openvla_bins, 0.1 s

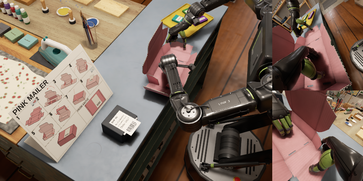R 218 -248 1534, 2 83 55, -100 2 1, 57, tips 15 -2 124, 15 96 125, 6 43 74, -10 40 66, -21 39 60. L 179 -71 1413, 0 65 76, -21 74 -64, 59, tips 15 -9 125, 21 -84 126, 4 -84 125, -13 -85 121, -27 -84 110. Base. Camera 1955, -1 -61 -79

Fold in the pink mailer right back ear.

129 133 125 130 134 134 150 128 128 128 128 128 128 128 128 128 128 128 128 128 128 128 128 128 128 128 128 128 172 128 128 128 128 128 128 128 128 128 128 128 128 128 128 128 128 128 128
